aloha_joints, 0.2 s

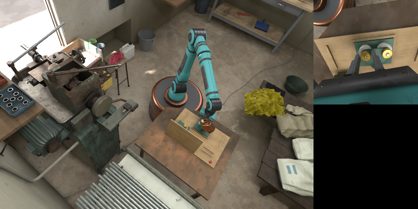R joints -46 -4 113 0 71 40, 434 386 876, 0 0 -100, -10 99 0, 34. Base. Camera 1303 383 2077, -52 -25 -82, -58 80 13
[-0.803, -0.074, 1.975, -0.001, 1.241, 0.702, 0.31, 0.000, 0.000, 0.000]

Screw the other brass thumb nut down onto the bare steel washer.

[-0.804, -0.074, 1.975, -0.003, 1.241, 0.118, 0.31, 0.000, 0.000, 0.000]
